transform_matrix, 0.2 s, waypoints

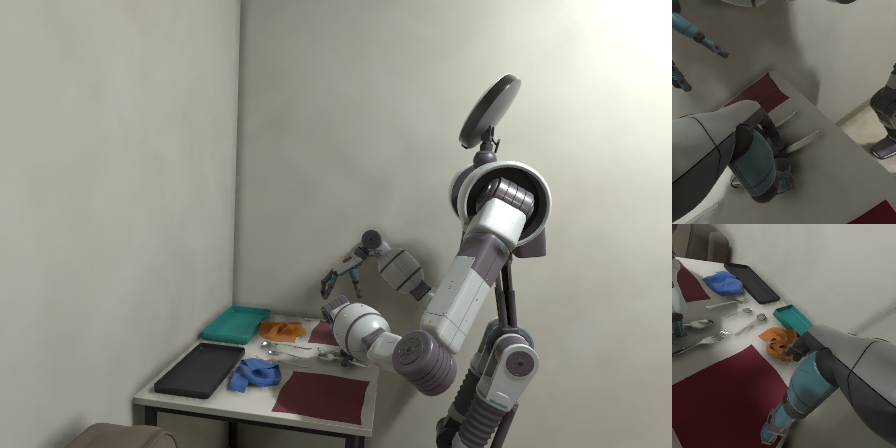R 507 -283 157, 0 0 -100, 92 39 0, 119, tips 21 -14 152, 30 130 154, 6 130 155. L 433 2 3, 0 0 -100, 8 100 0, 8, tips 24 -38 133, 26 -78 135, 9 -54 93. Base. Camera 266 1489 704, 16 -98 -14, -98 -17 6
right matrix: -0.388 0.922 0.000 0.507 0.922 0.388 0.000 -0.283 0.000 0.000 -1.000 0.157; gripper: 0.119; thumb: 0.021 -0.014 0.152; index: 0.030 0.130 0.154; middle: 0.006 0.130 0.155
left matrix: -0.997 0.081 -0.002 0.433 0.081 0.997 -0.001 0.002 0.002 -0.001 -1.000 0.003; gripper: 0.008; thumb: 0.024 -0.038 0.133; index: 0.026 -0.078 0.135; middle: 0.009 -0.054 0.093
base: 0.000 0.000 0.000

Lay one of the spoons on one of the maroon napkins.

right matrix: -0.383 0.924 0.001 0.506 0.924 0.383 -0.001 -0.283 -0.001 0.001 -1.000 0.157
left matrix: -0.997 0.077 0.001 0.433 0.077 0.997 -0.002 0.002 -0.001 -0.002 -1.000 0.003; gripper: 0.000; thumb: 0.024 -0.044 0.133; index: 0.027 -0.073 0.135
